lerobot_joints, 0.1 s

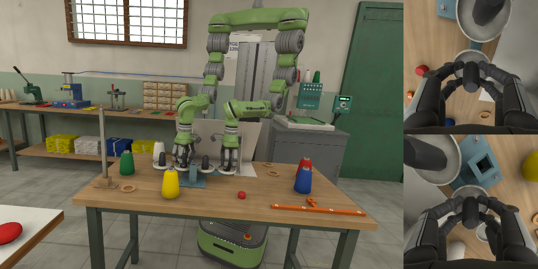R joints -8 15 15 60 144 109 163, 540 -132 78, 0 -1 -100, 99 -16 0, 24, tips 19 -20 146, 18 19 146, -18 19 146, -18 -20 146. L joints -21 -4 30 66 143 112 -163, 459 54 80, 0 0 -100, -84 -55 0, 24, tips 20 21 146, 18 -19 146, -18 -20 146, -18 20 146. Torso joints 833. Base. Camera 1334 344 452, -87 -43 -25, -45 89 6
{"right_j1.pos": -8.5, "right_j2.pos": 15.2, "right_j3.pos": 14.7, "right_j4.pos": 59.5, "right_j5.pos": 144.3, "right_j6.pos": 109.1, "right_j7.pos": 162.6, "right_grip.pos": 19, "right_thumb_x.pos": 18.9, "right_thumb_y.pos": -20.3, "right_thumb_z.pos": 146.2, "right_index_x.pos": 18.4, "right_index_y.pos": 19.3, "right_index_z.pos": 146.1, "right_middle_x.pos": -18.4, "right_middle_y.pos": 19.3, "right_middle_z.pos": 146.2, "right_ring_x.pos": -18.4, "right_ring_y.pos": -19.6, "right_ring_z.pos": 146.3, "left_j1.pos": -20.8, "left_j2.pos": -3.6, "left_j3.pos": 29.7, "left_j4.pos": 66.2, "left_j5.pos": 143.3, "left_j6.pos": 112.4, "left_j7.pos": -162.9, "left_grip.pos": 19, "left_thumb_x.pos": 19.7, "left_thumb_y.pos": 20.6, "left_thumb_z.pos": 146.2, "left_index_x.pos": 18.4, "left_index_y.pos": -19.3, "left_index_z.pos": 146.4, "left_middle_x.pos": -18.4, "left_middle_y.pos": -19.6, "left_middle_z.pos": 146.4, "left_ring_x.pos": -18.4, "left_ring_y.pos": 19.5, "left_ring_z.pos": 146.3, "t1.pos": 832.8, "forward.pos": 0.0, "left.pos": 0.0, "turn_left.pos": 0.0}

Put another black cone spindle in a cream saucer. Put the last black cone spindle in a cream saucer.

{"right_j1.pos": -8.6, "right_j2.pos": 14.7, "right_j3.pos": 16.0, "right_j4.pos": 58.6, "right_j5.pos": 144.5, "right_j6.pos": 108.6, "right_j7.pos": 142.5, "right_grip.pos": 23, "right_thumb_x.pos": 17.9, "right_thumb_y.pos": -21.3, "right_thumb_z.pos": 146.2, "right_index_x.pos": 18.4, "right_index_y.pos": 22.3, "right_index_z.pos": 146.1, "right_middle_x.pos": -18.4, "right_middle_y.pos": 21.3, "right_middle_z.pos": 146.2, "right_ring_x.pos": -18.4, "right_ring_y.pos": -21.6, "right_ring_z.pos": 146.3, "left_j1.pos": -20.9, "left_j2.pos": -2.8, "left_j3.pos": 28.1, "left_j4.pos": 67.3, "left_j5.pos": 143.0, "left_j6.pos": 113.0, "left_j7.pos": -142.6, "left_grip.pos": 23, "left_thumb_x.pos": 18.7, "left_thumb_y.pos": 21.5, "left_thumb_z.pos": 146.2, "left_index_x.pos": 18.4, "left_index_y.pos": -21.3, "left_index_z.pos": 146.3, "left_middle_x.pos": -18.4, "left_middle_y.pos": -21.6, "left_middle_z.pos": 146.4, "left_ring_x.pos": -18.4, "left_ring_y.pos": 21.5, "left_ring_z.pos": 146.2, "t1.pos": 832.8, "forward.pos": -0.1, "left.pos": -0.1, "turn_left.pos": 0.0}
